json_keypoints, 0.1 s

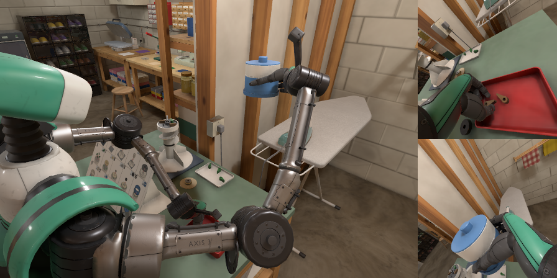R 625 -152 523, 8 93 -37, 100 -9 -1, 91, tips 15 -11 123, 20 96 126, 4 95 126, -13 93 122, -28 94 107. L 400 -84 23, 1 0 -100, -88 -47 -1, 8, tips 15 -30 125, 15 -64 126, 7 -43 74, -9 -40 66, -21 -39 59. Base. Camera -12 -541 738, 61 61 -50, 71 -71 0
{"right": {"points": [615.3, -263.2, 567.0, 569.1, -147.1, 523.7, 679.9, -156.8, 522.1], "thumb": [14.8, -10.7, 123.5], "index": [20.2, 95.6, 126.2], "middle": [3.5, 95.3, 126.4], "ring": [-12.9, 93.1, 122.3], "little": [-27.8, 94.1, 107.3]}, "left": {"points": [398.5, -83.6, 142.7, 387.1, -90.4, 22.6, 412.2, -76.9, 22.8], "thumb": [14.7, -30.0, 124.7], "index": [15.4, -63.7, 125.9], "middle": [6.6, -43.2, 74.2], "ring": [-9.5, -39.9, 65.9], "little": [-21.4, -38.8, 59.2]}, "base": [0.0, 0.0, 0.000]}

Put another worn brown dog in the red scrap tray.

{"right": {"points": [614.9, -263.1, 567.4, 576.2, -147.6, 524.1, 672.0, -156.0, 522.8], "thumb": [16.4, 24.3, 127.4], "index": [19.9, 75.6, 127.2], "middle": [4.6, 83.1, 125.7], "ring": [-12.8, 89.9, 122.5], "little": [-27.8, 94.9, 107.4]}, "left": {"points": [398.5, -82.7, 158.4, 387.2, -89.5, 38.2, 412.2, -76.0, 38.5], "thumb": [14.7, -30.2, 124.7], "middle": [6.5, -43.2, 74.4], "ring": [-9.5, -39.9, 66.1], "little": [-21.2, -38.8, 59.3]}}
